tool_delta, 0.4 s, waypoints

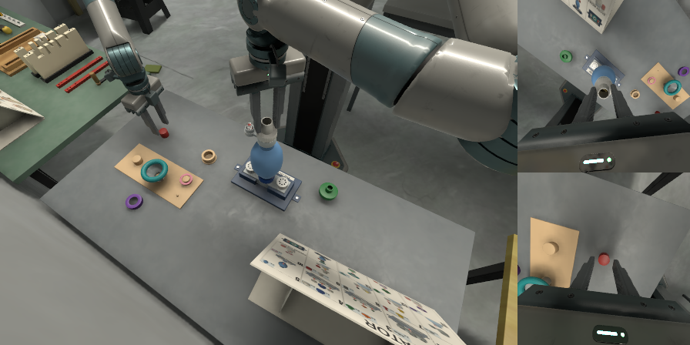R -367 662 597, 0 100 0, 41 0 91, 44. L 9 431 391, 0 100 0, -95 0 -30, 34. Base. Camera 713, -2 86 52, 100 2 0

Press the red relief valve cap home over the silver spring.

R500500500 L500500501500500387500 B500500500
